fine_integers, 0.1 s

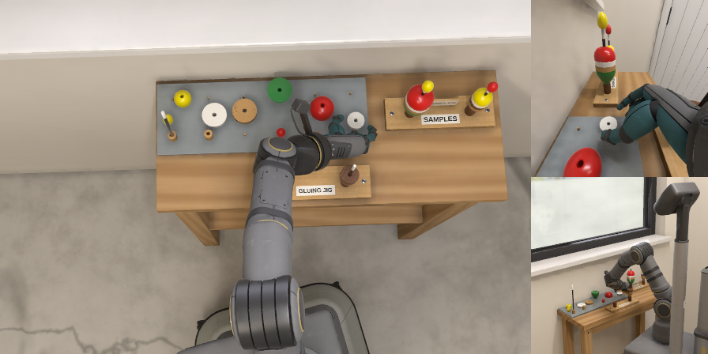R 475 -235 41, 56 -39 -73, -57 -82 0, 29, tips 13 10 105, 13 68 106, 6 37 62. Camera 187 6 1318, 18 -5 -98, -27 -96 -1
47459,-23483,4072,26057,-8240,10311,2918,1295,1045,10483,1252,6779,10587,557,3668,6196

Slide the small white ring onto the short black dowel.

48128,-23956,2759,26001,-8178,10294,2925,1301,1056,10485,1250,6757,10585,558,3675,6156
